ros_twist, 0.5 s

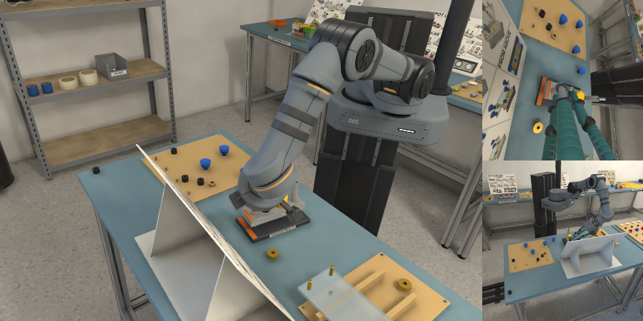R 398 -207 111, -63 -29 -72, -66 -30 69, 30. Base. Camera 1089 20 678, -79 -30 -54, -37 93 2

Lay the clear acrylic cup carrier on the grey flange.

twist: {linear: {x: 0.014, y: 0.023, z: 0.111}, angular: {x: 0.00, y: -0.07, z: -0.03}}
gripper: {position: 0.070}
cmd_vel: {linear: {x: 0.000, y: 0.000}, angular: {z: 0.000}}
